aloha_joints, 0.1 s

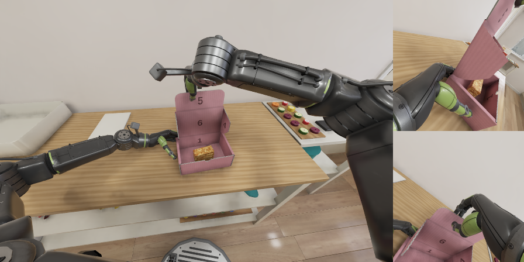R joints 104 12 -78 99 52 -81 70, 518 89 280, 33 11 -94, 88 31 35, 18, tips 16 32 123, 23 64 125, 6 66 124, -10 40 65, -21 39 59. L joints 56 64 -75 103 142 -27 -4, 462 133 60, -23 -88 -42, -97 26 0, 96, tips 15 12 123, 21 -106 124, 4 -106 126, -13 -107 122, -28 -104 103. Torso joints 386. Base. Head 8 43. Camera 105 14 500, 72 10 -68, 14 -99 0
[0.972, 1.120, -1.309, 1.790, 2.485, -0.464, -0.062, 1.00, 0.015, 0.012, 0.123, 0.021, -0.106, 0.124, 0.004, -0.106, 0.126, -0.013, -0.107, 0.122, -0.028, -0.104, 0.103, 1.811, 0.213, -1.369, 1.733, 0.906, -1.407, 1.213, 0.19, 0.016, 0.032, 0.123, 0.023, 0.064, 0.125, 0.006, 0.066, 0.124, -0.010, 0.040, 0.065, -0.021, 0.039, 0.059, 0.386, 0.000, 0.000, 0.000, 0.138, 0.750]

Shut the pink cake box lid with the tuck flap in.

[0.972, 1.119, -1.309, 1.789, 2.487, -0.466, -0.064, 0.99, 0.015, 0.012, 0.124, 0.021, -0.106, 0.124, 0.004, -0.106, 0.125, -0.013, -0.107, 0.122, -0.028, -0.105, 0.102, 1.804, 0.215, -1.373, 1.742, 0.898, -1.407, 1.220, 0.19, 0.015, 0.027, 0.124, 0.024, 0.066, 0.126, 0.006, 0.067, 0.125, -0.010, 0.040, 0.066, -0.021, 0.039, 0.060, 0.386, 0.000, 0.000, 0.000, 0.137, 0.750]
